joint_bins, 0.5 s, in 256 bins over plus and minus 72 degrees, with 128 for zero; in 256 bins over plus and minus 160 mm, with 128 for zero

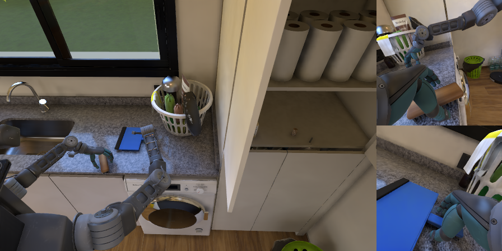R joints 51 35 -40 56 46 -50 29, 744 -375 17, 10 22 -97, 96 -27 3, 51, tips 15 14 124, 21 80 126, 4 80 125, -12 80 121. L joints 65 -2 -67 37 107 -67 -52, 580 -118 32, -32 -23 -92, -18 97 -18, 71, tips 15 -4 124, 21 -90 125, 4 -90 125, -12 -91 122. Torso joints 417. Base. Camera -292 -460 1112, 70 -14 -70, -20 -98 -1

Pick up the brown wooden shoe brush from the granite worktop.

128 128 128 128 128 128 128 134 128 128 128 128 128 128 128 128 128 128 128 128 130 127 120 124 137 131 124 189 128 128 128 128 128 128 128 128 128 128 128 128 128 128 128 128
